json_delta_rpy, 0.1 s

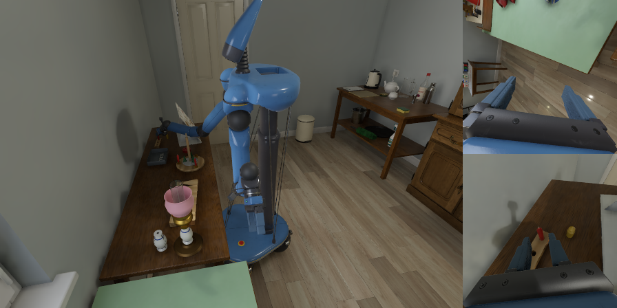R 689 -594 854, 49 -64 -59, -80 -61 0, 36. L 68 649 979, -2 68 -73, 17 -72 -67, 94. Base. Camera 182 1246 1668, -5 -86 -50, -100 8 -5

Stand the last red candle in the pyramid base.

{"right": {"position": {"x": 2.8, "y": -4.3, "z": -4.6}, "grip": 0.30}}
